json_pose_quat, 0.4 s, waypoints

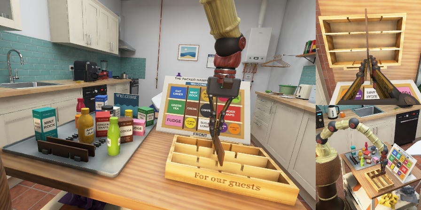R 558 -448 102, 0 1 -100, -2 100 1, 4. Base. Camera 39 -360 288, 95 22 -22, 24 -97 7
{"arm": {"position": [0.558, -0.448, 0.102], "rotation": [0.001, 0.009, -1.000, -0.003], "gripper": 0.004}, "base": [0.000, 0.000, 0.000]}

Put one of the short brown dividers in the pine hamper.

{"arm": {"position": [0.556, -0.451, 0.093], "rotation": [0.000, 0.005, -1.000, 0.002], "gripper": 0.000}}
